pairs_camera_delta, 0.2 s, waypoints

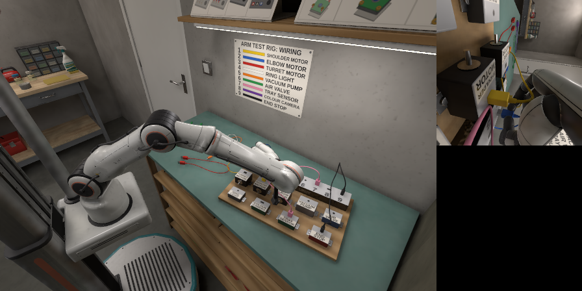R 217 63 980, 45 -5 89, -85 -33 41, 1, tips 24 51 154, 26 81 156, 9 64 89, -14 60 80, -31 60 72. Base. Camera 731, -7 -80 -60

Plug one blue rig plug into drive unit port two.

position x=+1 y=-1 z=+2 rotation rx=+0.1 ry=+0.6 rz=-0.4 grip=-1 thumb thumb_x=+4 thumb_y=+20 thumb_z=-10 index index_x=+4 index_y=-19 index_z=-10 middle middle_x=+0 middle_y=+0 middle_z=+0 ring ring_x=+0 ring_y=-1 ring_z=+0 little little_x=+1 little_y=+0 little_z=+0 | base forward=+0 left=+0 turn_left=+0.0
